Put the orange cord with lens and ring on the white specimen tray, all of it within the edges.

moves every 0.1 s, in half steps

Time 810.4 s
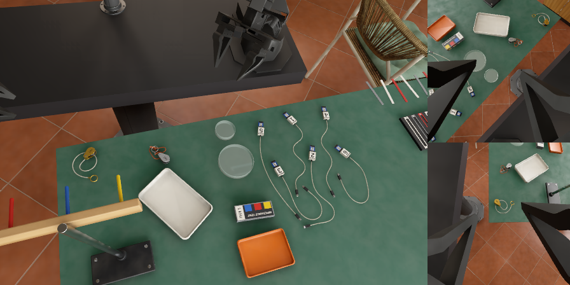C563 R409629330561579502547465419066 L519626360467578446426513565066

R504488498498500496500 L498490496496500502500
L496490494
L483486489496502506500
L460482479493504515500
L429474463490506525500
L398464446487506537500
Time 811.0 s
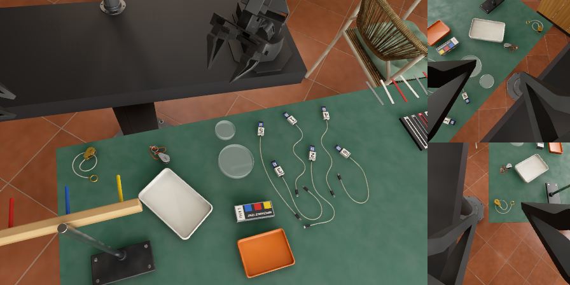C563 R409629330561579502548465419066 L513625357460574445426509566066

L374458431486502547500
R502488498 L361456418484496553500
L356458407482486558500
L360470396484476557500
L373490389488464553500
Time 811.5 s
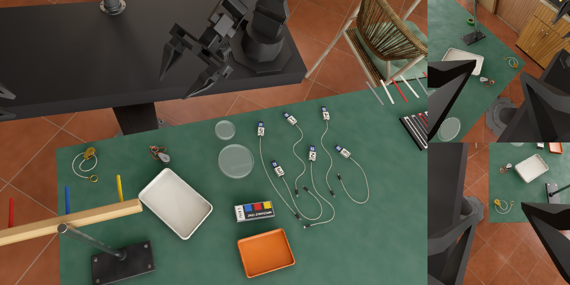C563 R409629330561579502548465419066 L486621340442551436422489562066

L393518390492450547500
L418550398497438534500
L443582414502430520500
L471612436508426505500
L493632464512424495500
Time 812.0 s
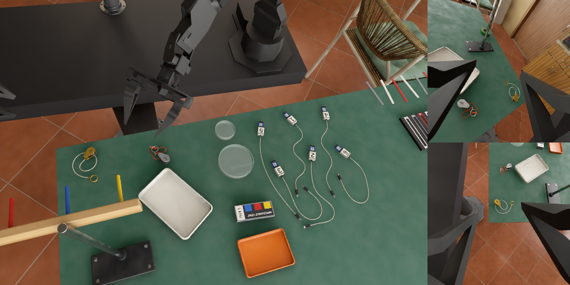C563 R409629330561579502548465419066 L473638323467544417406476524066

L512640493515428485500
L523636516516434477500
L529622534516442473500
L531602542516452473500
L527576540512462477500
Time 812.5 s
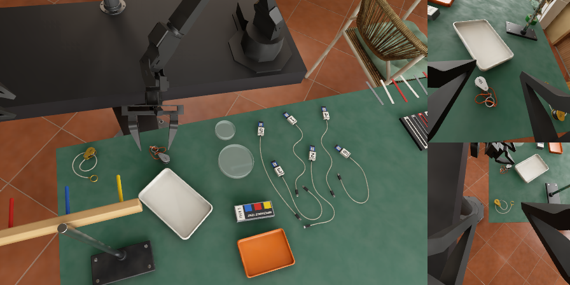C563 R409629330561579502548465419066 L479666328511556418402494482066

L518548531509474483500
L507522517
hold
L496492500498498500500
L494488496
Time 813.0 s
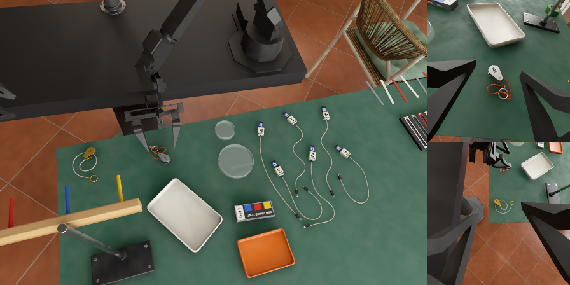C563 R409629330561579502548465419066 L482672331522558422404501473066

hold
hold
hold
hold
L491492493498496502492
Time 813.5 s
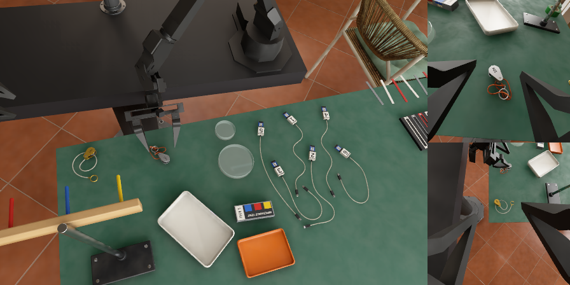C563 R409629330561579502548465419066 L482672331522558422404501473066

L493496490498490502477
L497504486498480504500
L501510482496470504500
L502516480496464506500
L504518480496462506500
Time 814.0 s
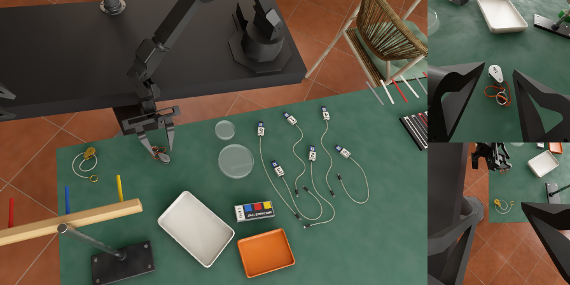C563 R409629331561579502548465419066 L482675330534558426409500458043

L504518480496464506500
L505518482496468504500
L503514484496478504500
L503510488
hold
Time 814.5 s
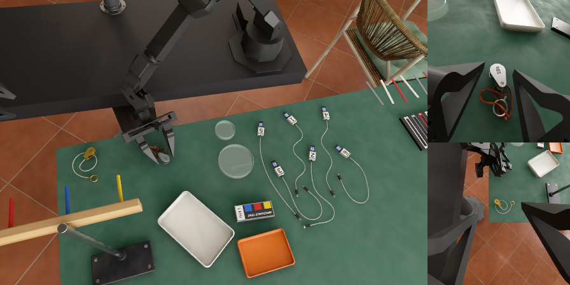C563 R409629331561579502548465419066 L484681328545558432417499444043

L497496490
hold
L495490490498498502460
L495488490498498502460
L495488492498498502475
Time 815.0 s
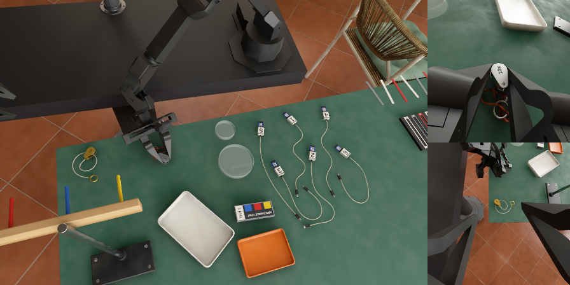C563 R409629331561579502548465419066 L484682327545558433417499444021

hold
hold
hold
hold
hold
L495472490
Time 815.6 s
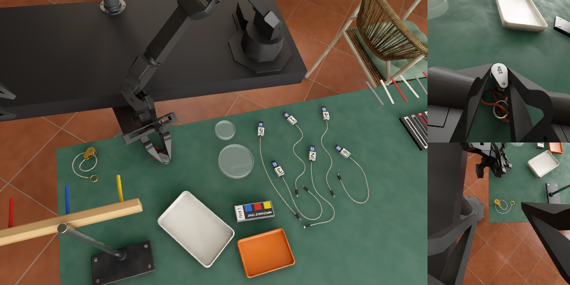C563 R409629331561579502548465419066 L484682327546558433418499443021

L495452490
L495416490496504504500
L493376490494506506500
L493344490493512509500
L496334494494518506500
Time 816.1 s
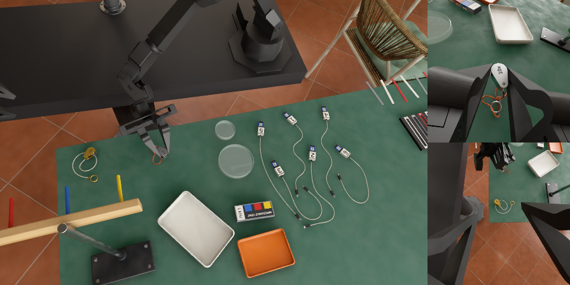C563 R409629331561579502548465419066 L484668327543559431415501448021

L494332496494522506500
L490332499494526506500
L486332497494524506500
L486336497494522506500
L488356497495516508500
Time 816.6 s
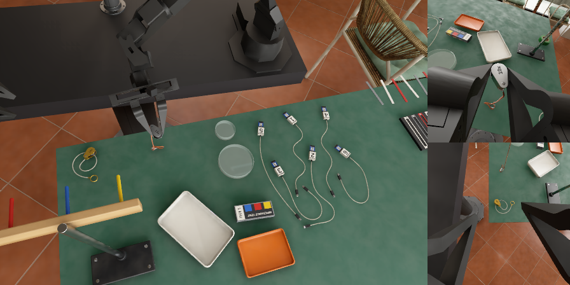C563 R409629330561579502548465419066 L482641327531559425407502463021

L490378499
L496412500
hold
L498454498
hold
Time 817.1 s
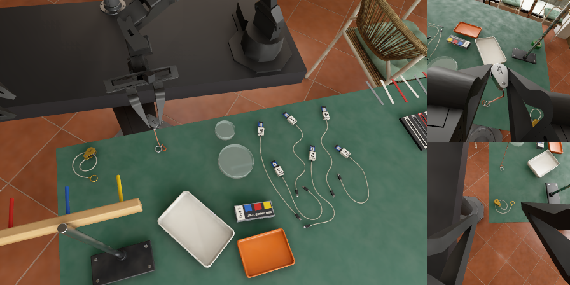C563 R409629331561579502548465419066 L481633327529559425406501465021

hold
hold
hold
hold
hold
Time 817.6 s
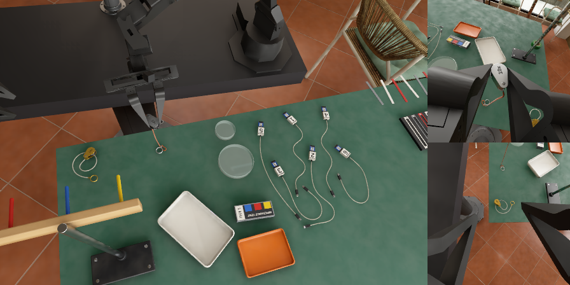C563 R409629331561579502548465419066 L481633327529559425406501465021

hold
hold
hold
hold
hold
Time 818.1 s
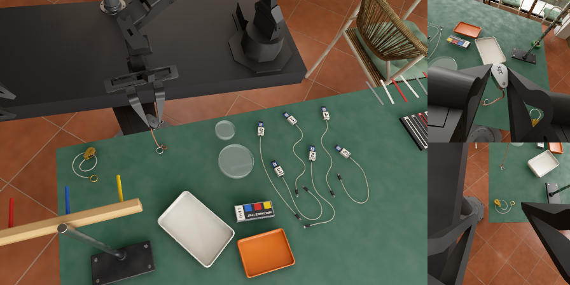C563 R409629331561579502548465419066 L481633327529559425406501465021

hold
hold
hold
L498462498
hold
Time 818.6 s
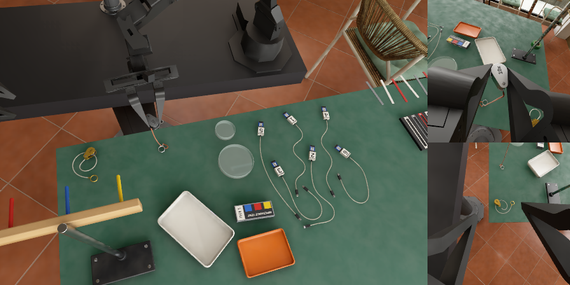C563 R409629331561579502548465419066 L481633327529559425406501465021

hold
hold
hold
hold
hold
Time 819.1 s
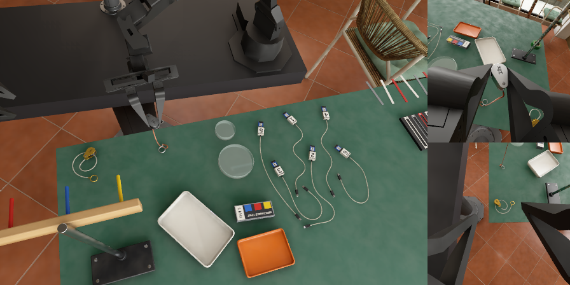C563 R409629331561579502548465419066 L481633327529559425406501465021

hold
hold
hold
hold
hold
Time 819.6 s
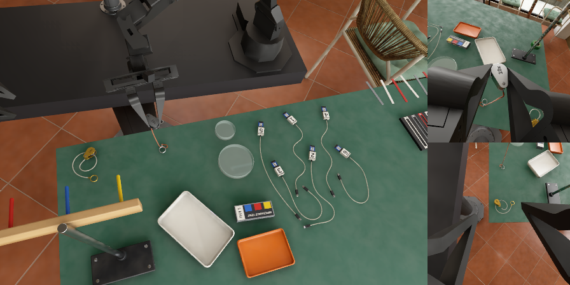C563 R409629331561579502548465419066 L481633327529559425406501465021

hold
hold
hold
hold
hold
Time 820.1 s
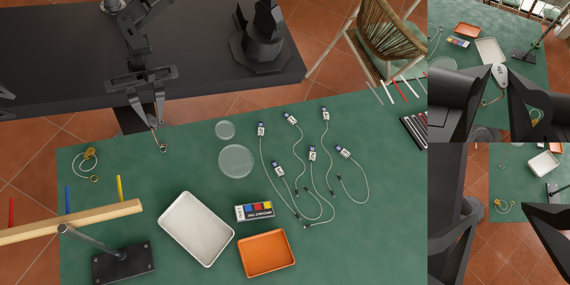C563 R409629331561579502548465419066 L481633327529559425406501465021

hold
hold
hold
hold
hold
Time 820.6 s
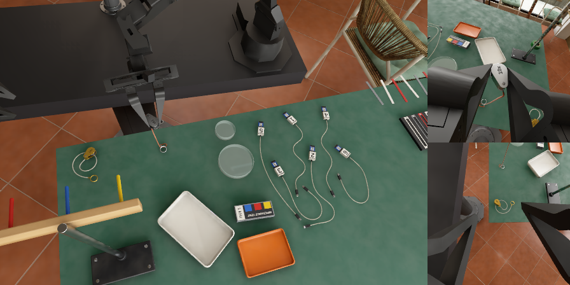C563 R409629331561579502548465419066 L481633327529559424406501465021

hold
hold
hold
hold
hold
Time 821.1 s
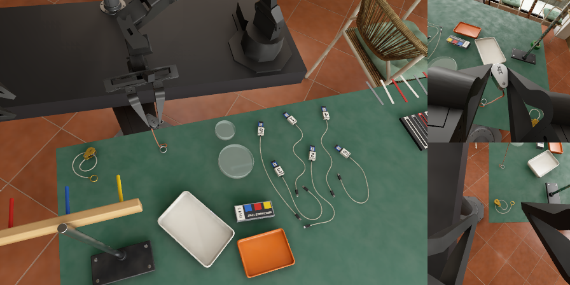C563 R409629331561579502548465419066 L481633327529559424406501465021

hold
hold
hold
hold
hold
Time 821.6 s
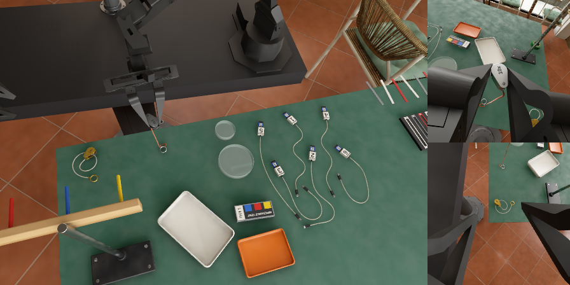C563 R409629330561579502548465419066 L481633327529559424406500465021

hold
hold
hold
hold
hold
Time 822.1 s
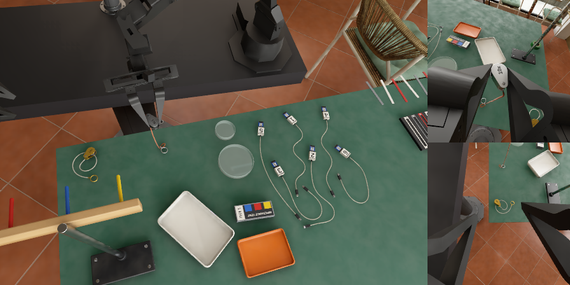C563 R409629330561579502547465419066 L481633327529559424406500465021

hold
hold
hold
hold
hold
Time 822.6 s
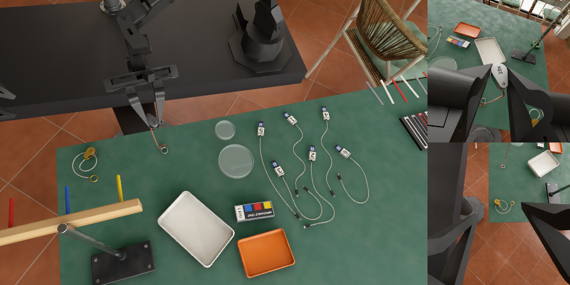C563 R409629330561579502547465419066 L481633327529559424406500465021

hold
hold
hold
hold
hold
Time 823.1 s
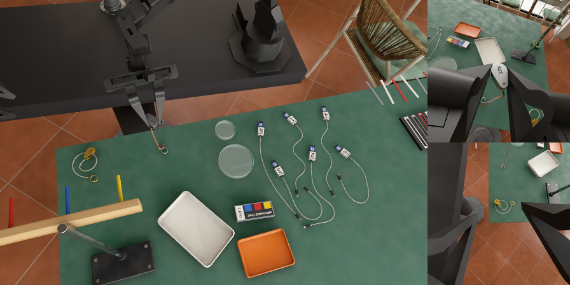C563 R409629330561579502547465419066 L481633327529559424406500465021

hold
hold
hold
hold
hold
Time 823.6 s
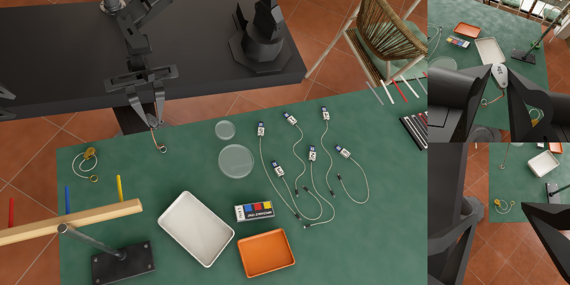C563 R409629330561579502547465419066 L481633327529559424406500465021

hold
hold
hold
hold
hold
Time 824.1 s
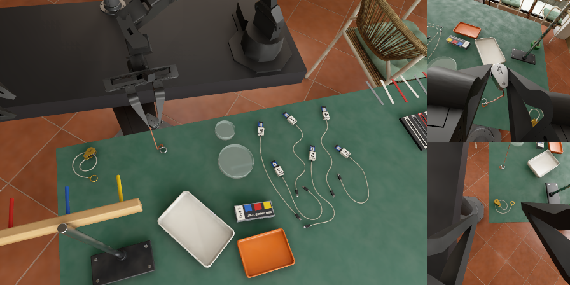C563 R409629330561579502547465419066 L481633327529559424406500465021

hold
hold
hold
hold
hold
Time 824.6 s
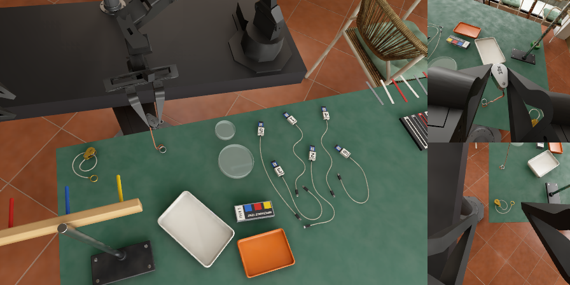C563 R409629330561579502547465419066 L481632327529559424406500465021

hold
hold
hold
hold
hold
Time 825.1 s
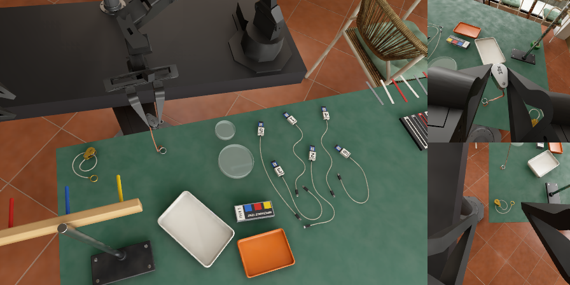C563 R409629330561579502547465419066 L481632327529559424406500465021

L500448498494502504500
L500426498
L506386498494506506500
L514352495493506509500
L525332482493508511500
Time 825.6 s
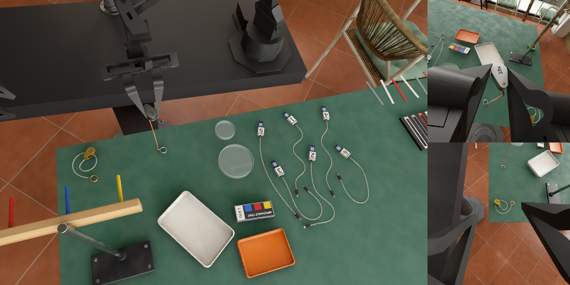C563 R409629330561579502547465419066 L481624327527559424405502468021

L539330463493508511500
L549352438493510511500
L556378418493512509500
L555412402491512509500
L550436394491514509500
